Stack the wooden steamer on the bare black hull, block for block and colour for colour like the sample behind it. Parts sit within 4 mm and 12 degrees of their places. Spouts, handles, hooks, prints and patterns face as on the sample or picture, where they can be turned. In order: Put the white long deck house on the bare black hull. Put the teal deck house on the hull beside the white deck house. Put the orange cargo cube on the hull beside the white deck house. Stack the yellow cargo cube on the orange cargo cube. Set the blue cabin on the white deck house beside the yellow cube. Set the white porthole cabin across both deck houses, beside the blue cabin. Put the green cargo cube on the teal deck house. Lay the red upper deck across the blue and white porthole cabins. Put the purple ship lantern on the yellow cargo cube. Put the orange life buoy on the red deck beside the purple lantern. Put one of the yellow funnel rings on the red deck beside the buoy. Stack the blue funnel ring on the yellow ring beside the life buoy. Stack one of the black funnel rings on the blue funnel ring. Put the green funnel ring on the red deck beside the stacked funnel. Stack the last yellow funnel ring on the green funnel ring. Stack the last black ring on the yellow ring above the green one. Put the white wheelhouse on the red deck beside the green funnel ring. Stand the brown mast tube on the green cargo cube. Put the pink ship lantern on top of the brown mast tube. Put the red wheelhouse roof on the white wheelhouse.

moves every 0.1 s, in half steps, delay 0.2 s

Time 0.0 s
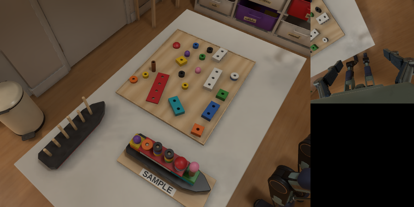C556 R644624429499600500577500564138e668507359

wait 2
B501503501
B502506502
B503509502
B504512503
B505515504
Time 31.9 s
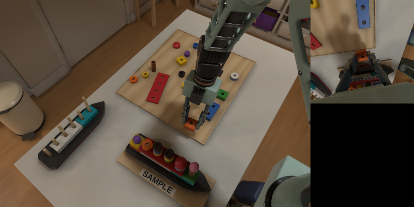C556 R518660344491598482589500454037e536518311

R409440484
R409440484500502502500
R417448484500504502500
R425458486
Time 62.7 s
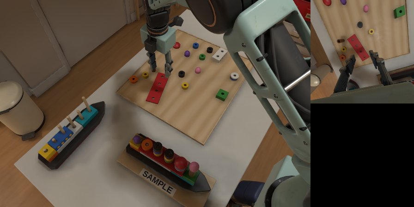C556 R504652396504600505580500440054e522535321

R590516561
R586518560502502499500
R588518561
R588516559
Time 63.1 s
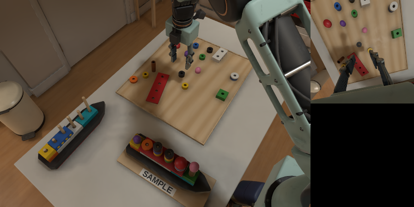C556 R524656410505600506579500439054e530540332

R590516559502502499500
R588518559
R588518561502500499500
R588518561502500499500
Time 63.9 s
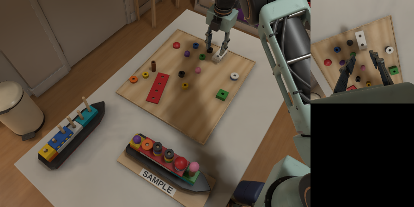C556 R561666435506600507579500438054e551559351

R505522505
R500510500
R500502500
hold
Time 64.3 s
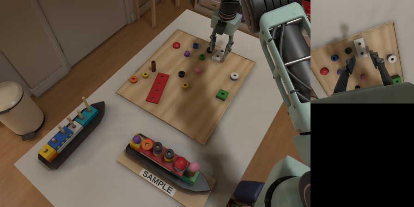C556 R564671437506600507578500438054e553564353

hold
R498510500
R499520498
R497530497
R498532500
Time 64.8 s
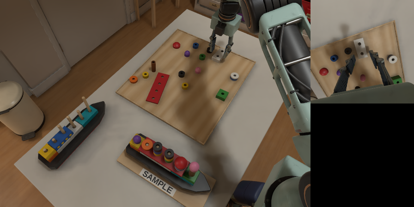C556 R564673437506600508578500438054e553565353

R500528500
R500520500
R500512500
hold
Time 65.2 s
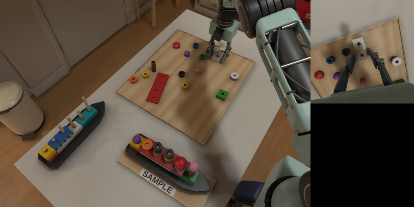C556 R563680437506600507579500438054e553569354

hold
R500498500
hold
hold
R500500500500500500470
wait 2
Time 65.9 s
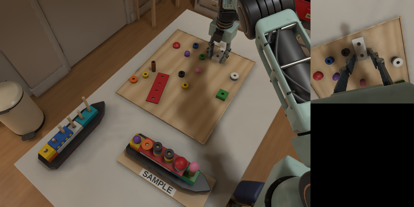C556 R563680437506600508578500438054e553569354

hold
hold
hold
hold
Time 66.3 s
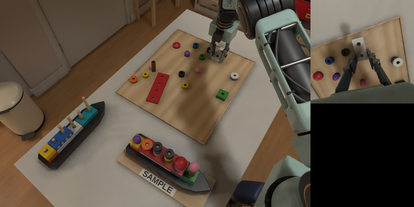C556 R563680437506600508578500438037e553569354

hold
R500492500
R500480500
R495464497
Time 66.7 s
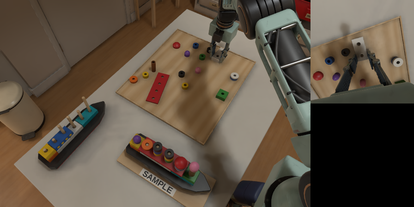C556 R563679437506600507578500438037e553569354

R486454490
R468452480
R443460463
R423468452
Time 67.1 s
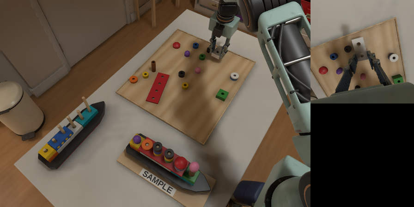C556 R560670434506600508579500438037e550560351

R416476446
R413478443
R413478443500498500500
R414478446
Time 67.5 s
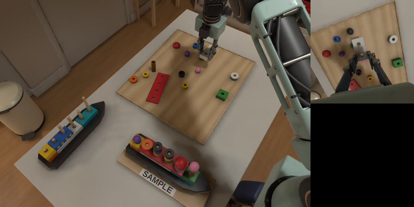C556 R542664423506599508579500438037e538549342

R414480446498498500500
R414480446
R413480443
R413478445500498500500
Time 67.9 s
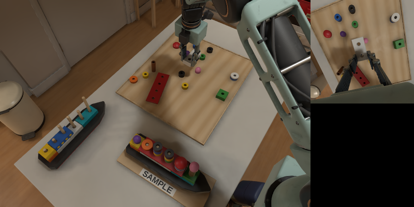C556 R523660411506599508579500439037e528542332

R413480445
R411480443
R413480443
R414478446500498500500
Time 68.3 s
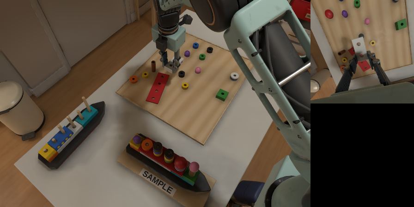C556 R501655396506599508580500440037e520538322

R413478445
R411480445
R413480445500498500500
R413480443
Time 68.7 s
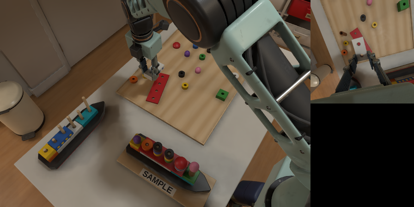C556 R484650386506599508580500441037e512536312

R413480443498498501500
R411480445498498501500
R413480445
R413480443500498500500
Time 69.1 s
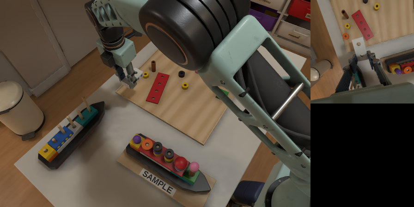C556 R462645372506600508581499442037e506537304

R411480443
R411486445
R411492445500498502500
R414498446
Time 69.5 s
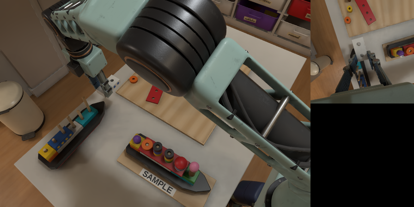C556 R445642360506599508582499442037e500542298

R414502446
R423510452
R432518458
R450524469
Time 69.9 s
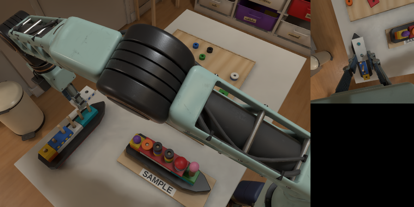C556 R425643347506600508582499443037e493552295

R473526483
R491520494
R498510500
hold
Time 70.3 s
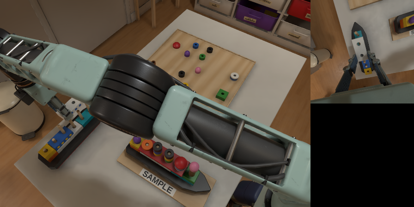C556 R420647344506600508582500443037e490559294

hold
hold
R500506500
R500514500500498500500
R500518498
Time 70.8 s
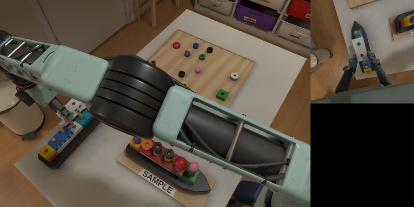C556 R420648344505600508582500443037e490560294

R500518500
R500522500
R500530500
R500540500
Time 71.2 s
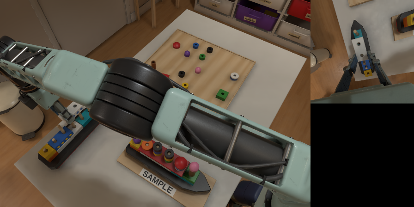C556 R420653344506600508583500444037e489561295

R500548500
R500550500
R500548500
R500536500
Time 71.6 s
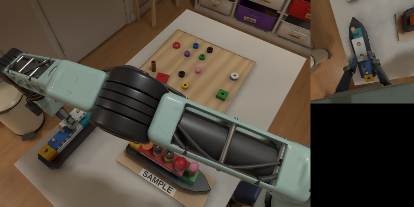C556 R420664344506600508583500444037e488566295

R500522500
R500510500
hold
hold
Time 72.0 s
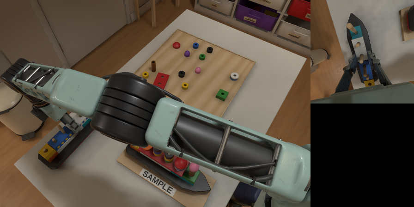C556 R420668344505600507583500444037e487569296

R500500500
hold
hold
hold
R500502500500500500517
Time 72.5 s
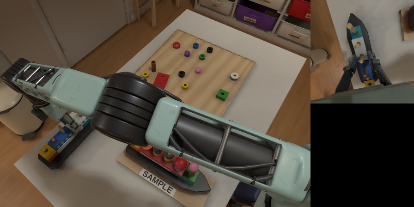C556 R420668344505600507583500444037e487569296

hold
hold
hold
hold
hold
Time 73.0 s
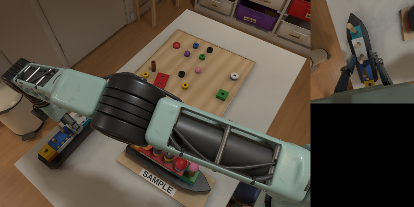C556 R420668344505600507583500444054e487569296

R500494500
R500482500
R500466500
R500444500
R500430500
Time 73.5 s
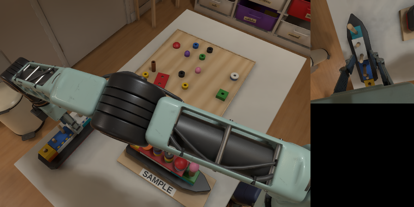C556 R420665344505600508583500444054e488567295

R502420500
R514426503
R534442511
R557462518
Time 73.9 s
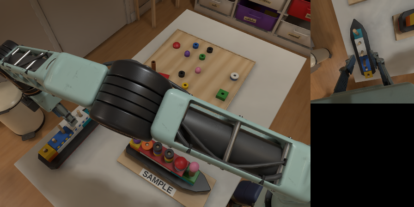C556 R420650344505600508583500444054e490557294

R583480525
R600490529498500500500
R604496528
R604502530498500500500
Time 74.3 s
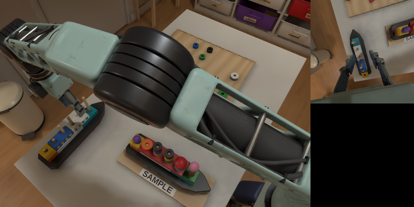C556 R438642349505600507583500444054e498541293

R604510528498498500500
R602516529498498501500
R604520528
R606520528498500500500
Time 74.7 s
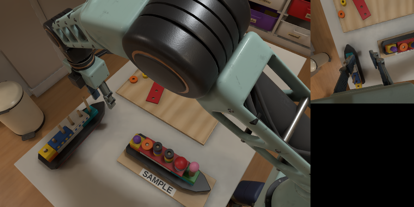C556 R461644356503600506583501445054e508530295

R606518530498500500500
R602518529496500499500
R604520530496500499500
R602518529
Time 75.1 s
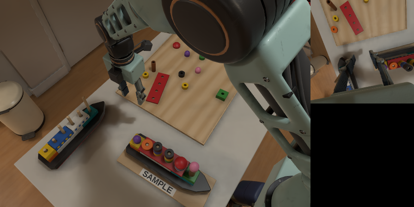C556 R484649363503600504583500445054e517524301

R606518530498500501500
R604518530
R602520529
R604520528498498500500
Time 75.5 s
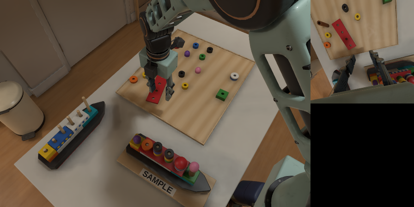C556 R504652369501600503584500445054e527522309

R604518530
R604518530498500501500
R604520528498500501500
R602520529
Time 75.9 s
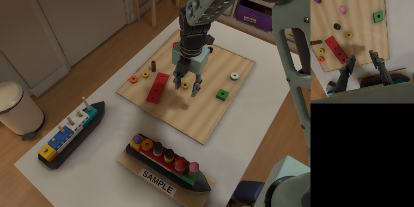C556 R527657375501600502584500446054e537522318

R604522530498500500500
R598526528
R581534524
R560540517
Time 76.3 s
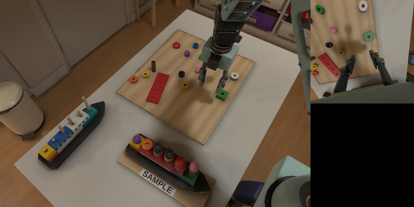C556 R553662383500600500584500446054e548525327

R531538510
R512528503
R502514500
hold
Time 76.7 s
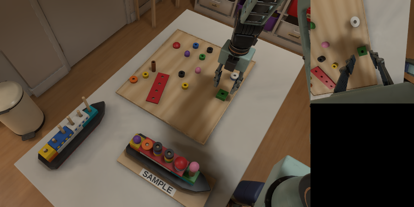C556 R561670385500600500584500446054e552530334

hold
hold
R500510500
R502522500
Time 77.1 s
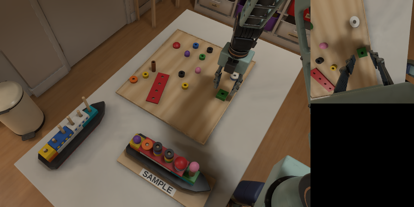C556 R561671385500600500584500446054e552530334

R501532502
R500534502
R500532500
R500522500
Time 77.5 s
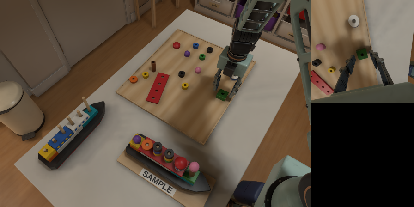C556 R561677385501600500584499446054e552534337

R500510500
R500502500
hold
hold
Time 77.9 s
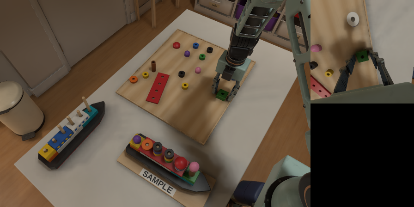C556 R561680385500600500584500446054e552536339

R500500500500500500470
hold
hold
hold
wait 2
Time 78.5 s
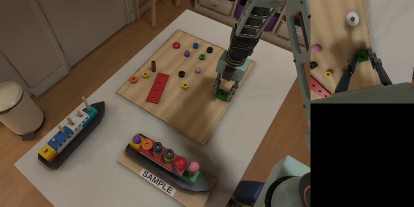C556 R561680385500600500584500446038e552536339

R500498500
R500486500
R496472499
R482458498
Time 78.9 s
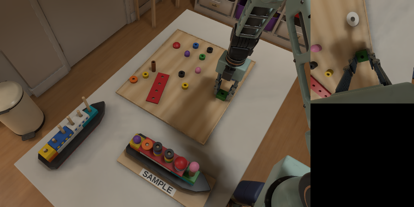C556 R561679385500600500584500446037e552535338

R461452492
R433454489
R409464484
R398472481
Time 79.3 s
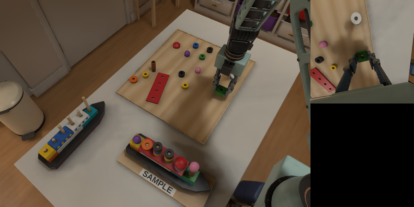C556 R555670384500600500584500446037e547529331

R397474483
R399474483
R397474483500502502500
R395472482
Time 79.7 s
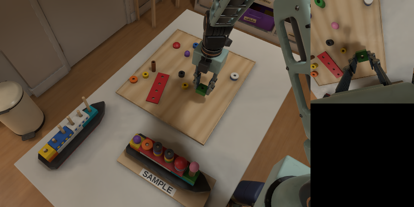C556 R530663380501600500584499446037e535527323

R400474481
R397474483
R395474482500500500500
R398474481
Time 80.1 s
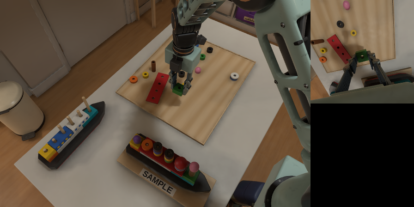C556 R510657376500600500584500445037e526526315

R395474482500502500500
R397474483
R397474483
R395472482501500502500
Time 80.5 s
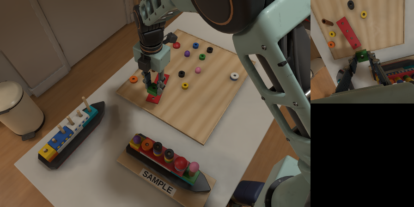C556 R487652372501600500583499444037e517529309

R398476481
R395474482
R397476483
R395476482500502502500
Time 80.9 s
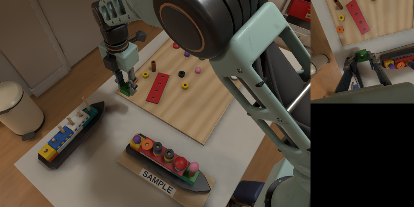C556 R464646367501600500583499444037e509535305

R401480484
R407488483
R423498487
R449508491
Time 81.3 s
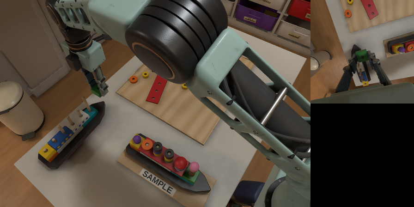C556 R442640363501600500583499444037e500546305

R474516496
R490512500
hold
R500500500
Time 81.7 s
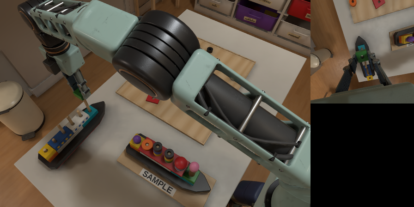C556 R432643362500600500583500444037e497553306

hold
R500502500
R500508500
R500514500
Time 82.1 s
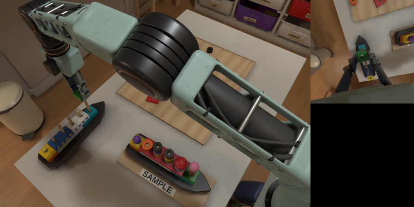C556 R432643362500600500583500444037e497553306

R500518500
R500520500
R500532498
R500544498
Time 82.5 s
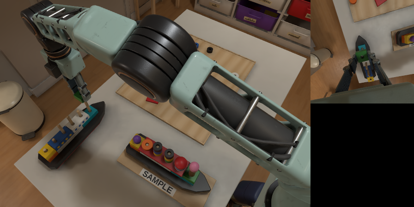C556 R432647362500600500583500444037e497554307

R500556500
R500564500
R500564500
R500556500
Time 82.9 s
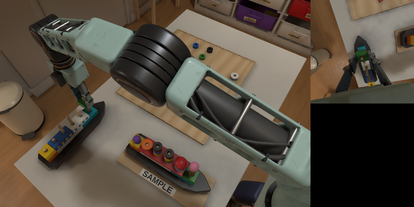C556 R432658362500600500583500444037e495560308

R500538500
R500524500
R500510500
hold
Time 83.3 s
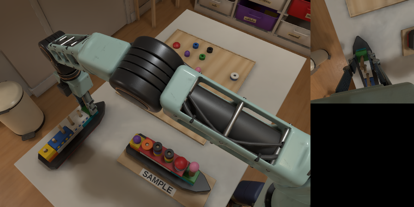C556 R432668362500600500583500444037e494565309

hold
R502504500500500500531
hold
R500502502
hold
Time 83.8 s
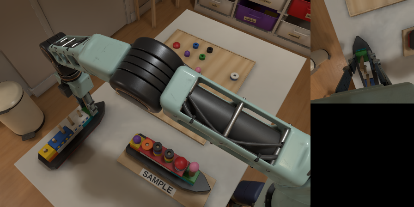C556 R432668362500600500583500444053e494565309

hold
hold
R500492500
R500480500
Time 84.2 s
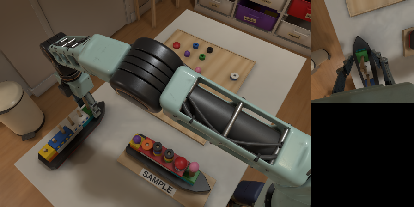C556 R432668362500600500583500444068e494565309

R500460500
R500440500
R500426500
R500420500
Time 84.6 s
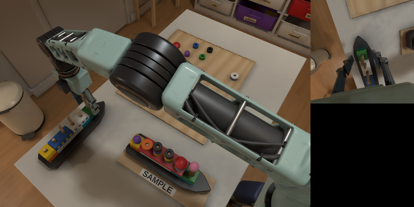C556 R432660362500600500583500444068e495560308

R504426501
R511436505
R527460515500498498500
R547486526500496498500
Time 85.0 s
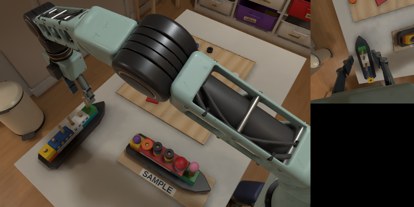C556 R433644362499600500583500444068e498552306

R565510537498492500500
R581524547498490500500
R589532549500488500500
R587534546500486500500
